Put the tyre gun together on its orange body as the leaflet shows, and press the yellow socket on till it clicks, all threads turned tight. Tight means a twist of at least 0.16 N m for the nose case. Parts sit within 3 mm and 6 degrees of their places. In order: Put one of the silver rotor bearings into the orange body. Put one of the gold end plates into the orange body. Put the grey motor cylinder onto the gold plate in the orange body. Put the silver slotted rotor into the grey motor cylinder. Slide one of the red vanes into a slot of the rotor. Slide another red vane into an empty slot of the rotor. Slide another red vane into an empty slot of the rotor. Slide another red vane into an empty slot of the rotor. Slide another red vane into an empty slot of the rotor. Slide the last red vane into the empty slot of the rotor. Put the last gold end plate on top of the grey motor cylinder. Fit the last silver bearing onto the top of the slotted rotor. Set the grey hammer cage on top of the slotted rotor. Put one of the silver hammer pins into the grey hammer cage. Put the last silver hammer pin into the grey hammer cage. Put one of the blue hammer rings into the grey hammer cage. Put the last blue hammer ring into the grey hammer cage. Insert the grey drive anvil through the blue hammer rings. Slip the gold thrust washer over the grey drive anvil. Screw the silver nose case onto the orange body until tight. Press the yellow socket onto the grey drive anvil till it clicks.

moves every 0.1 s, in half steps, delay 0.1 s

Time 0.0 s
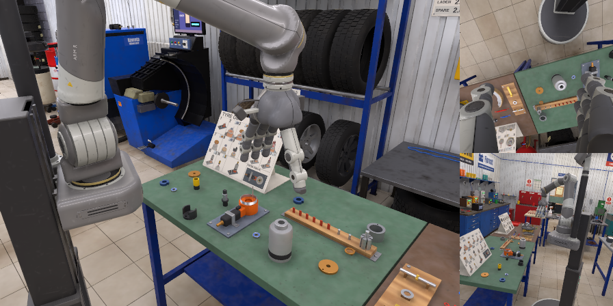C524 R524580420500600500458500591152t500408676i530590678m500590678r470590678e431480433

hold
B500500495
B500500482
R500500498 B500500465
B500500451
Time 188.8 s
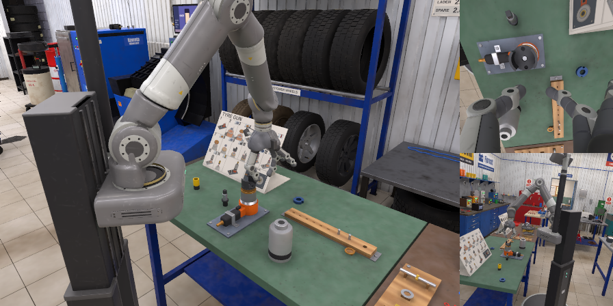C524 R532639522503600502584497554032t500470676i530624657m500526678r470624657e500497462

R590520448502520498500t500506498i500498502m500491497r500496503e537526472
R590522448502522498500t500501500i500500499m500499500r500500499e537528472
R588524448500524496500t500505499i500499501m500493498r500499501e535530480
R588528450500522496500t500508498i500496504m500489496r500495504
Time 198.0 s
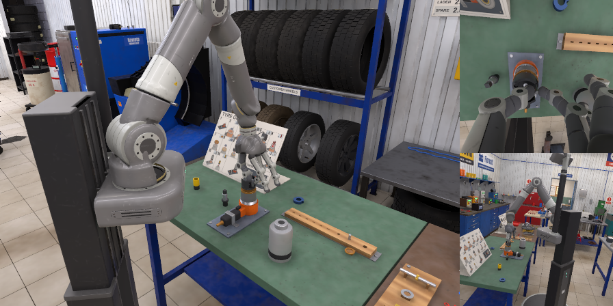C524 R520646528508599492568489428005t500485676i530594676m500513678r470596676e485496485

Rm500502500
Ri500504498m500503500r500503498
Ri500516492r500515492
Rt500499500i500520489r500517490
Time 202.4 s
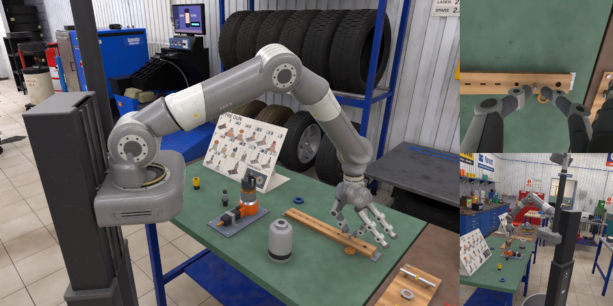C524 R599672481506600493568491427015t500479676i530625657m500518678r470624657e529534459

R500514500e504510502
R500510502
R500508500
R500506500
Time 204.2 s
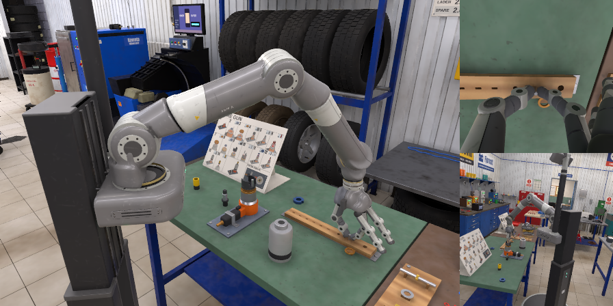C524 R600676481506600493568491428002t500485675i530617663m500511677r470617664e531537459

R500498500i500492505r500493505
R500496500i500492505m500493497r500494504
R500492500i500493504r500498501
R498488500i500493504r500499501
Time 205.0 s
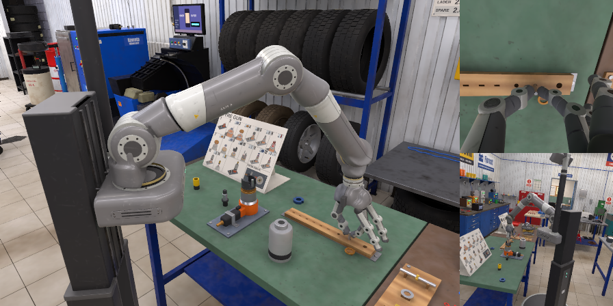C524 R599672481506600493568491428003t500484676i530600674m500511678r470605672e530534459

R500470500r500496502
R500470500r500496502
R500478500500500502500r500500499
Rr500499500
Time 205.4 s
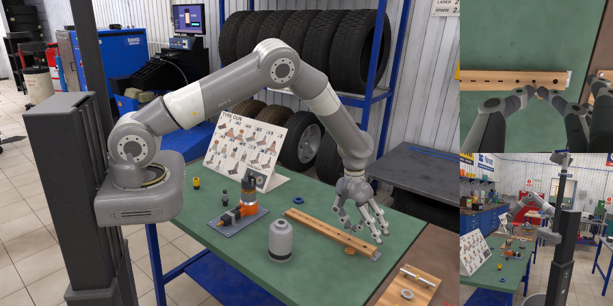C524 R600666481507600493568491428003t500484676i530598675m500511678r470602673e528530458

R500498500r500496502
hold
hold
R496484502
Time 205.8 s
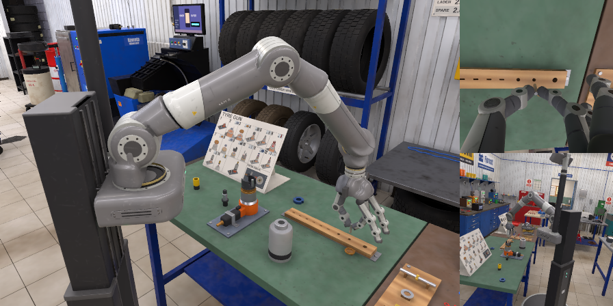C524 R599665481506600493568491428003t500484676i530598675m500511678r470600674e527530458

R488468507
R471452519
R453446530
R438444539500500500500t500505498i500499500r500498500
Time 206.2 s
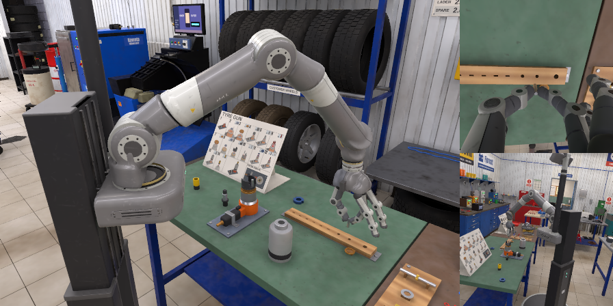C524 R596659483506600494568491428003t500484676i530598675m500511678r470599675e524524459

R428444545i500499501
R422448547t500506497i500498501m500491496r500498501
R420454548t500507497m500489496
R420458550t500508497i500498501m500487495r500498501e449452512
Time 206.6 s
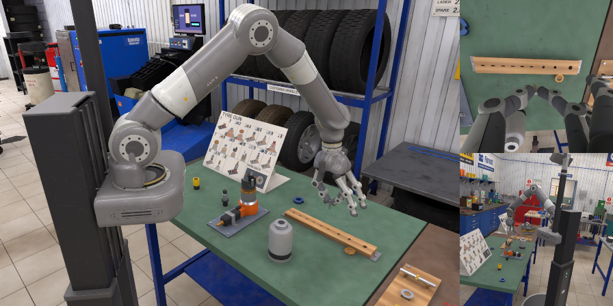C524 R581646492507600494568491428003t500485675i530597675m500511678r470597675e513509463

R418462552502500502500t500509496m500485494
R416464552t500510496m500484493
R416466552500500500500
R415472554i500499500
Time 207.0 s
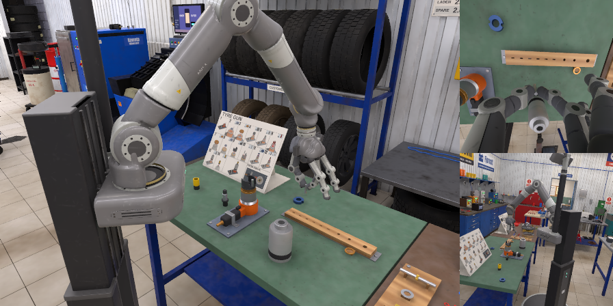C524 R562637504507600495568491428002t500485675i530595676m500511678r470595676e501499466

R413476554
R413478554
R413482554
R413490554
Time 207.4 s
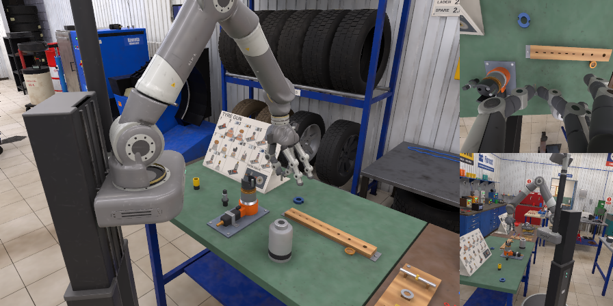C524 R543631516507600494568491428002t500485675i530594676m500511678r470595676e489492471

R413498554
R413512554
R418524552502500500500
R436540539e503514532
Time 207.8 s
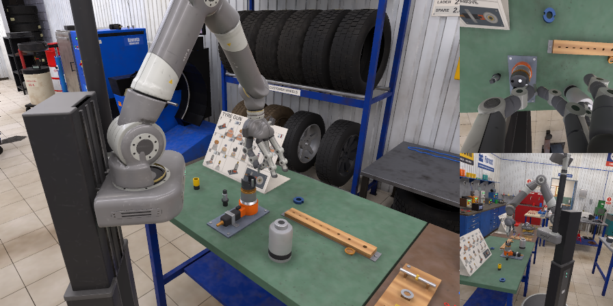C524 R524631528507600494568491427002t500485675i530594676m500511678r470595676e481490477

R459550524t500509496m500487494
R481546511t500508497m500489495
R494530504t500509496m500487494
R496514502t500510496m500485493
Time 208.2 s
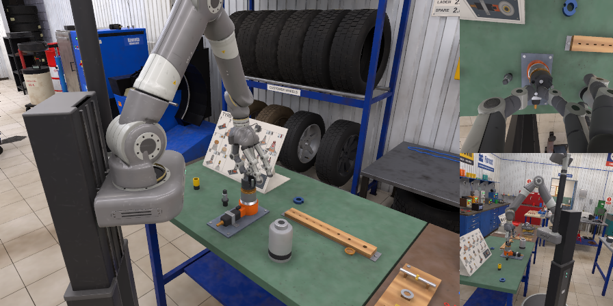C524 R514641535507600495568491427002t500485675i530594676m500511678r470595676e482493484

Rt500506498m500490496r500499500
Rt500504499m500494498r500500501
Ri500502500r500502500
Ri500502499r500502499
R502502498t500505498i500502499r500502499
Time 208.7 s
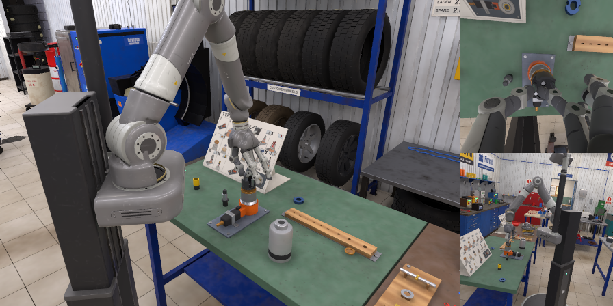C524 R513643535507600495568492427003t500484676i530596676m500511678r470596676e483494485

R502506498
R502508500
R500508500
R500508500
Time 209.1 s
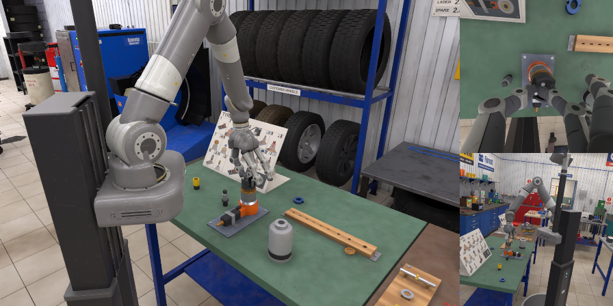C524 R513644535507600495568492427003t500485675i530597675m500511678r470597675e484495486

R500508500
R500506500
hold
hold
